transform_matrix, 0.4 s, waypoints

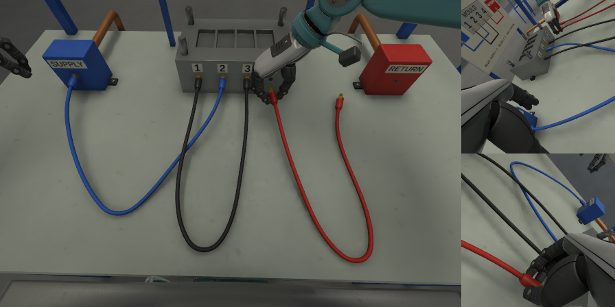R 538 -86 62, 6 -14 -99, 0 99 -14, 12, tips 14 31 124, 25 57 125, 6 59 125. L 450 420 165, 0 0 -100, -65 76 0, 96, tips 15 12 123, 21 -104 125, 4 -107 125. Base. Head 1 59. Camera 168 1 418, 51 1 -86, 2 -100 0
right matrix: -0.998 -0.002 0.056 0.538 -0.010 0.990 -0.139 -0.086 -0.055 -0.139 -0.989 0.062; gripper: 0.012; thumb: 0.014 0.031 0.124; index: 0.025 0.057 0.125; middle: 0.006 0.059 0.125
left matrix: -0.763 -0.646 0.002 0.450 -0.646 0.763 0.001 0.420 -0.002 0.000 -1.000 0.165; gripper: 0.096; thumb: 0.015 0.012 0.123; index: 0.021 -0.104 0.125; middle: 0.004 -0.107 0.125
base: 0.000 0.000 0.000
head: 0.020 1.030

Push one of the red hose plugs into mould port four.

right matrix: -0.998 0.032 0.052 0.547 0.025 0.990 -0.140 -0.087 -0.056 -0.139 -0.989 0.060; gripper: 0.000; thumb: 0.017 0.049 0.118; index: 0.023 0.049 0.122; middle: 0.006 0.052 0.122
left index: 0.021 -0.106 0.124
head: 0.019 1.029
